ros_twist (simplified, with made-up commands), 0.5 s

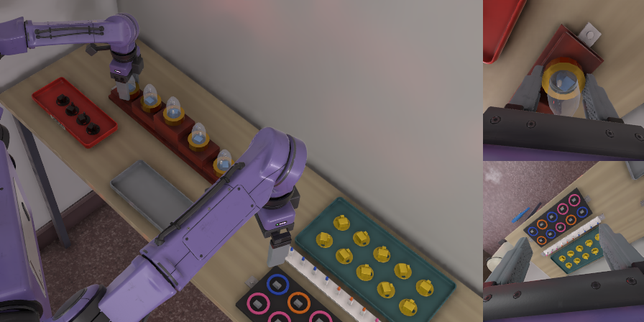R 519 -212 415, 0 0 -100, 0 100 0, 94. L 436 534 54, 0 0 -100, 60 80 0, 55. Base. Camera 260 -685 1323, 24 55 -80, 94 -35 5

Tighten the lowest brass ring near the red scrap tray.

right_twist: {linear: {x: 0.000, y: 0.000, z: 0.000}, angular: {x: 0.00, y: 0.00, z: 0.00}}
right_gripper: {position: 0.094}
left_twist: {linear: {x: 0.000, y: 0.000, z: -0.001}, angular: {x: -0.01, y: 0.00, z: -2.09}}
left_gripper: {position: 0.045}
cmd_vel: {linear: {x: 0.000, y: 0.000}, angular: {z: 0.000}}
